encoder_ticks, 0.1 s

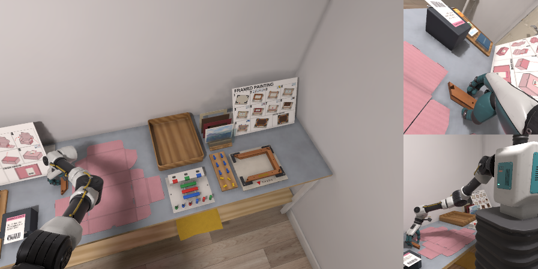R joints 8 49 57 81 -57 -64, 365 -574 26, -6 -3 -100, 90 44 -7, 41, tips 14 19 124, 23 74 125, 6 75 125, -10 40 66, -21 39 60. Torso joints 451. Base. Camera -359 -117 1292, 4 -57 -82, -99 -16 6
2134,2609,2693,2970,1394,1319,41,14,19,124,23,74,125,6,75,125,-10,40,66,-21,39,60,451,0,0,2048

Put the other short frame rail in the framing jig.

2150,2597,2666,2963,1394,1299,41,14,19,124,23,74,125,6,75,125,-10,40,66,-21,39,60,451,0,0,2048
